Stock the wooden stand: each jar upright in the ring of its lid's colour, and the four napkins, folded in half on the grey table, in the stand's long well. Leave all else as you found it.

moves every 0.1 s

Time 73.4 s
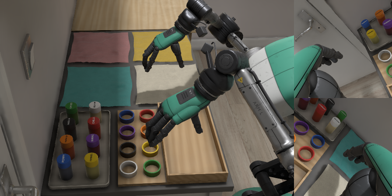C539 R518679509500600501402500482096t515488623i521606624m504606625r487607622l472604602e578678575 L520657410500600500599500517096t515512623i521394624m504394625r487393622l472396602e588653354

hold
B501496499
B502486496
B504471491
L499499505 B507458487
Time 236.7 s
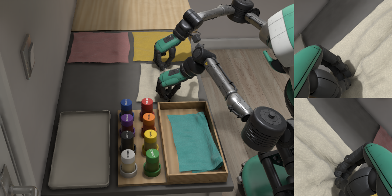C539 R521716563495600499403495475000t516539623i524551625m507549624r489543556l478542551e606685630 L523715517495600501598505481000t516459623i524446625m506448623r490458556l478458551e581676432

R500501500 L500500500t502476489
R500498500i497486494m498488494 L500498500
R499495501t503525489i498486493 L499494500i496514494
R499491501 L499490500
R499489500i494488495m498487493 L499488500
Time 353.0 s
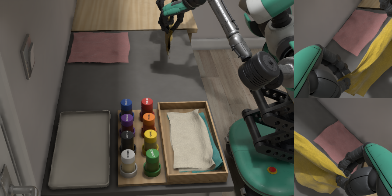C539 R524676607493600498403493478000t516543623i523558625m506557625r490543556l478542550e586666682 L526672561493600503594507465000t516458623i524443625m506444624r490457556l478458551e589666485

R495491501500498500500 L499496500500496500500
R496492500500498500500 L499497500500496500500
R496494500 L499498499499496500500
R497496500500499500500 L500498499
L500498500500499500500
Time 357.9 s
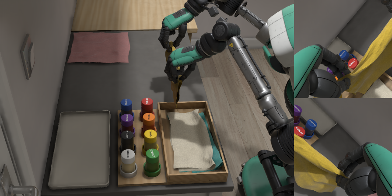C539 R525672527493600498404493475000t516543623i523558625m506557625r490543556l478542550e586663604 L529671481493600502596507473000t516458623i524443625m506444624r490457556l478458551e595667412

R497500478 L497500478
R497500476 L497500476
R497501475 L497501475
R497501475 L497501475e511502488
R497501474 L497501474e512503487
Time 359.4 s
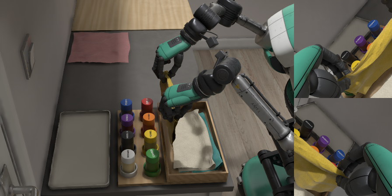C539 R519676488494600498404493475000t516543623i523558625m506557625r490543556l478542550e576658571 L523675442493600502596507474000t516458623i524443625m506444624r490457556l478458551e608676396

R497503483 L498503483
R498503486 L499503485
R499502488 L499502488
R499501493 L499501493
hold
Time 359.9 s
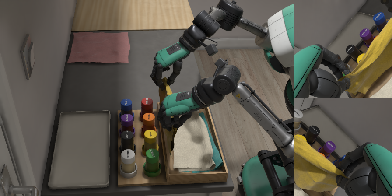C539 R518678481493600498404493475000t516543623i523558625m506556625r490543556l478542550e576659564 L522676436493600502596507474000t516458623i524443625m506444624r490457556l478458551e610677395

hold
hold
hold
hold
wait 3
R501503501 L501503500
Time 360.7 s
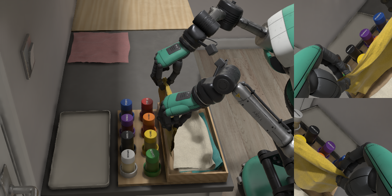C539 R518678482493600498404493475000t516543623i523558625m506556625r490543556l478542550e576659564 L522676436493600502596507474000t516458623i524443625m506444624r490457556l478458551e610677395

R501506500 L501507500e504501497
R500509500 L500509500e504502497
R501509500e500501503 L501509499e505502498
R501509500 L501509500
R502509500 L502508500
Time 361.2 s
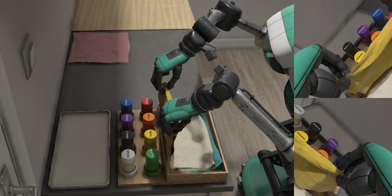C539 R519683481493600498404493475000t516543623i523558625m506556625r490543556l478542550e575660566 L522681436493600502596507474000t516458623i524443625m506444624r490457556l478458551e612678393

R502510500 L502510500
R501510501 L502510500
R501509501 L502510500
R502509501 L503509500
R504508500 L504508500
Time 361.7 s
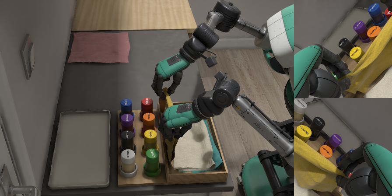C539 R519688482493600498404493475000t516543623i523558625m506556625r490543556l478542550e574662568 L523686436493600502596507474000t516458623i524443625m506444624r490457556l478458551e614681392

R505508500500500501500 L505507500
R507507500 L506507500501500501500
R508507501500500501500 L508506501501500502500
R509506501499500502500 L510506501
R511505501499500502500 L511506501500500502500
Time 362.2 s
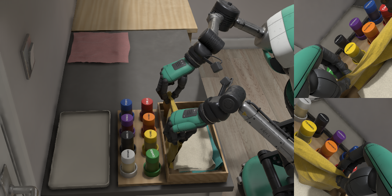C539 R523692482490599497404490475000t516543623i523558625m506556625r490543556l478542550e574663571 L527690437491600502596509474000t516458623i524443625m506444624r490457556l478458551e618683389

R512505501500500502500 L512505500501500502500
R513505501500500502500 L513505500501500502500
R514505501499500502500 L513505501501500502500
R514506501499500502500 L514506501500500502500
R513507501500500502500 L514506501500501502500
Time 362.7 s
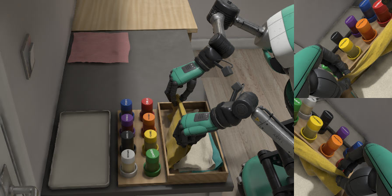C539 R530695482486599496404486475000t516543623i523558625m506557625r490543556l478542550e575663575 L534694437487599503596514474000t516458623i524443625m506444624r490457556l478458551e626685386

R513507501500500502500 L513507500501501502500
R513507501499500502500 L513507500501500502500
R513507501499500502500 L513507501501500502500
R512508501500500502500 L512508501501500502500
R511508500500500502500 L511508501501500502500
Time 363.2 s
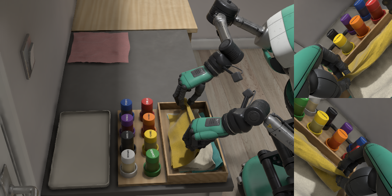C539 R536699483482598495405482475000t516543623i523558625m506557625r490543556l478542550e575663577 L540698437482598505595518474000t516458623i524443625m506444624r490457556l478458551e635687383

R510508500500500502500 L510508501
R509508501 L509508501500500501500
R508508501500500501500 L508508501500500502500
R507508500499500501500 L508508500
R507507500499500501500 L508507500
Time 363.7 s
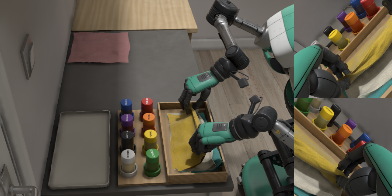C539 R541704483480598494405479475000t516543623i523558625m506557625r490543556l478542550e575664578 L544702438480598505594521474000t516458623i524443625m506444624r490457556l478458551e642689382

R507507501500500501500 L507507500501500501500
R506507501500500501500 L506507500
R505507500500500501500 L505506500
R504506500 L504506500
R504505500 L503505501500500501500
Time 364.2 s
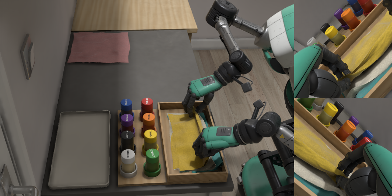C539 R543707483478597494406478475000t516543623i523558625m506556625r490543556l478542550e574665578 L547706438479598506594522474000t516458623i524443625m506444624r490457556l478458551e647689382

L502503501
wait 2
R500500500
Rt500506498i499494498m500496498r500499502l500499501 Lt500494498i499504498m500503498r500500502l501500501
Rt499497500i500499499m500501499r500498505l500499503 Lt499503501i500499500m500499500r500501504l501501503
Rt499490501i500502500m500504500r500496507l501497506 Lt499508502i500496501m500496501r500501506l501502507
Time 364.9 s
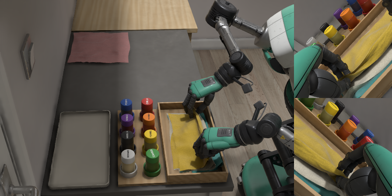C539 R544708483478597494406478475000t516543623i523558625m506557625r490542558l478541552e574665578 L547707438478597506594523474000t516458623i523443625m506444624r490458558l478459552e648689382

Rt499489502i500503501m500505501r500498507l501498507 Lt499509502i500496501m500495501r500501504l500502505
Rr500499505
Rt500497501m500501501r500501503 L501499500r500500502l500500502
Rr500500502l500500501 Lt500501500
Rt500498500i500502500m500502500l500500501 Lt500502500i500498500m500499500r500500502
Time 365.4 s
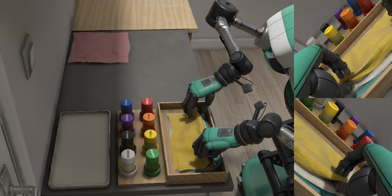C539 R544708483478597494406478475013t515533624i523561626m506561626r490540566l479539559e574665578 L547706438478597506594523474013t515467625i523439626m506439625r490459563l478461558e648689382

R501499500500500499500 L501499500500500499500t500503500m500498500r500500502l501500502
R502498501501500498500 L501499500499499497500t500502500
R502498501501500496500t500496500i500504500m500503500 L501498500499499496500t500504500i500496500m500496500r500501501
R501497500501500496500t500498500i500502500m500502500 L501497501499499496500t500502500i500498500m500498500r500501501
R501497500501500495500t500495500i500505500m500505500 L501496501499499495500t500505500i500495500m500495500
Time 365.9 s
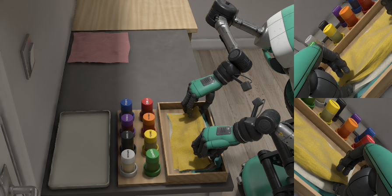C539 R544707483484599495405483475021t515529625i523565626m506565625r490540566l479539559e574665578 L548706438484599504595517475021t515471625i523435626m506435625r490459566l479461560e645689382

R501496500501500495500t500499500i500501500m500502500 L501496500499499495500t500502500i500499500m500499500
R501495500501500496500t500495500i500505500m500505500 L501495500498499495500t500505500i500495500m500495500
R501494500501500496500t500499500i500501500m500501500 L501494501498499496500t500501500i500499500m500499500
R501492501501500496500t500495500i500505500m500505500 L501492501499499496500t500505500i500495500m500495500
R500491501501500496500t500499500i500501500m500501500 L501492500499499496500t500501500i500499500m500499500
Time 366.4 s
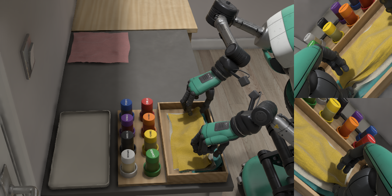C539 R545704484492600497404492475031t515524625i523570626m506570626r490540566l479539559e574665577 L549703438492600502597508477031t515476625i523430626m506430625r490460566l479461560e639688383

R500490500501500497500t500495500i500505500m500504500 L500490500499499497500t500505500i500495500m500495500
R500489500501500498500t500498500i500501500m500501500 L499488500500499498500t500501500i500499500m500499500
R499486500t500495500i500505500m500504500 L498486501500499499500t500505500i500496500m500496500
R498485501t500499500i500501500m500501500 L497485500t500501500i500499500m500499500e492493501
R497485501t501496500i500504500m500504500 L497485500500499500500t500505500i500496500m500496500
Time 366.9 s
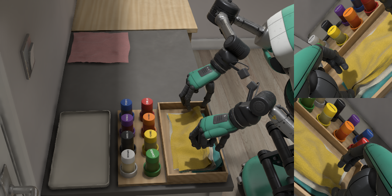C539 R544698484494600499403494475039t514520624i523574626m506574626r490540566l479539559e575662576 L548696438495600501598505478039t515480625i524426626m506426625r490460566l479461560e634686384

R496485501t501499500i500501500m500501500 L496485500t500501500i500499500m500499500
R496488500t500496500i500504500m500504500 L496489500500499500500t500504500i500496500m500496500
R496490500 L496491500
R498494500t500497500 L498494500500499500500
hold
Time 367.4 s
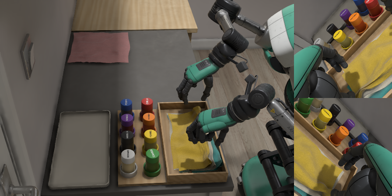C539 R542693484495600499403494475047t515516624i523578626m506578626r490540566l479539559e576660576 L546691438495600501598505480047t514484625i524422626m506422625r490460566l479461560e631684385

hold
hold
R499500504t500499500i500501500m500501500 L499500503t501502500i500499500m500499500
R498500509 L498500508
R495500516t500499500 L495500516
R492500523 L492500524
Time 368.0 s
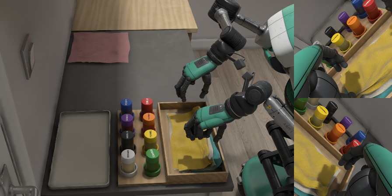C539 R541693489494600499403494475049t515515624i523579626m506579626r490540566l479539559e576661579 L544691443495600501598505480050t515486625i524421626m506421625r490460566l479461560e628684385

R489501532500500499500 L489501532
R487501540 L486501539
R485502547 L484501547e462490520
R484502551 L483502551e460488525
R483502553 L483501553499500500500e459490529
